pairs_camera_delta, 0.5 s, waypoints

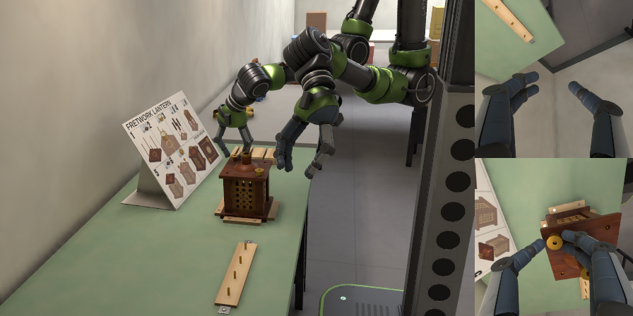R -9 -14 1355, 5 92 39, 94 9 -33, 26, tips 0 -22 145, 12 20 146, -12 21 146. L 113 15 842, -31 95 -1, 62 20 -76, 46, tips 0 32 146, 12 -31 146, -12 -31 147. Base. Camera 1441, -3 -93 -38

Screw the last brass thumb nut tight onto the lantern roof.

R: position x=-2 y=+3 z=+1 rotation rx=-1.3 ry=-27.6 rz=-10.5 grip=+1 thumb thumb_x=+0 thumb_y=+0 thumb_z=+0 index index_x=+0 index_y=+1 index_z=+0 middle middle_x=+0 middle_y=+1 middle_z=+0 | L: position x=+0 y=+0 z=+0 grip=+1 thumb thumb_x=+0 thumb_y=+0 thumb_z=+0 index index_x=+0 index_y=+1 index_z=+0 middle middle_x=+0 middle_y=+0 middle_z=+0 | base forward=+1 left=+0 turn_left=+0.0
